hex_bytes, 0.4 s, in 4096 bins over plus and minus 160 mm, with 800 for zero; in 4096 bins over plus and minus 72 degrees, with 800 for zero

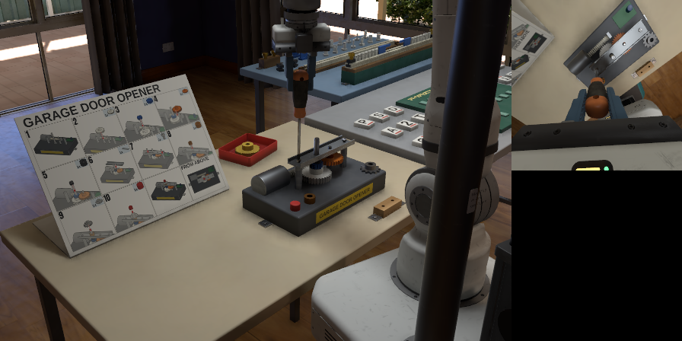R 83 350 1121, -1 100 0, 100 1 10, 31. Base. Camera 645, -1 44 90, 100 3 0

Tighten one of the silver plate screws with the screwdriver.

7EE8058047FD80DD49CDC800800800
